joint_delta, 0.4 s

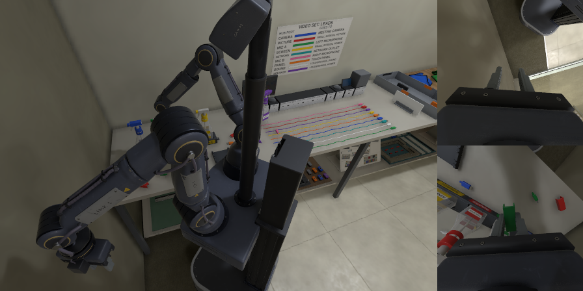R joints -17 37 -7 102 -22 46 32, 459 -136 187, 1 0 -100, 9 100 0, 22. L joints 65 -14 8 114 -10 64 61, 190 469 321, 0 0 -100, -91 -41 0, 36. Torso joints 578. Base. Camera -215 493 970, 38 -62 -69, -87 -49 -3

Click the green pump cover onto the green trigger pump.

R573479597358478664134490 B500500500
